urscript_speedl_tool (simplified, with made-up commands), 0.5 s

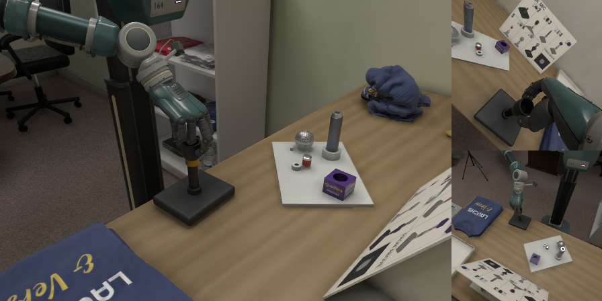R -76 373 653, 0 100 0, 85 0 -52, 36, tips 14 19 125, 24 71 126, 6 70 126, -10 40 66, -22 39 59. Camera 519, -1 51 86, 100 1 0

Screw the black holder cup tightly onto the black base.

speedl(in_tool([-0.002, -0.001, 0.002, 0.00, 0.01, 1.79]), a=5)
rq_move(210)
set_thumb([0.010, 0.078, -0.034])
set_index([-0.005, -0.043, -0.014])
set_middle([-0.002, -0.037, -0.018])
set_ring([0.000, 0.001, -0.011])
set_little([0.002, 0.001, -0.007])
